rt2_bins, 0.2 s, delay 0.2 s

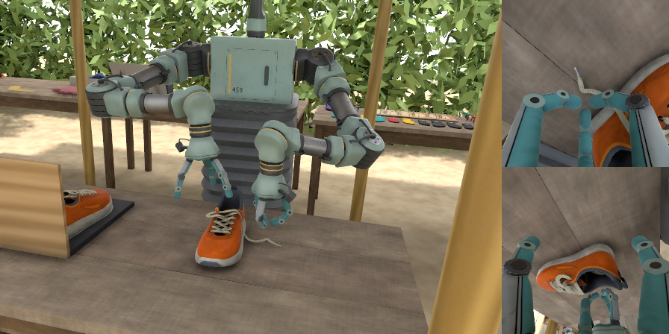R 418 -71 111, 8 13 -99, -50 86 7, 142, tips 0 -82 147, 71 41 146, -71 41 147. L 462 108 43, 0 0 -100, 93 -36 0, 14, tips 0 15 133, 12 -8 132, -13 -8 133. Base. Camera 1448 172 535, -94 -11 -32, -13 99 5

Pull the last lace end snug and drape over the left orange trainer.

0 128 128 128 128 128 128 0 128 128 128 128 128 128 128 128 128 125 131 107 128 128 120 230 128 128 128 128 128 128 128 128 128 128 128 128
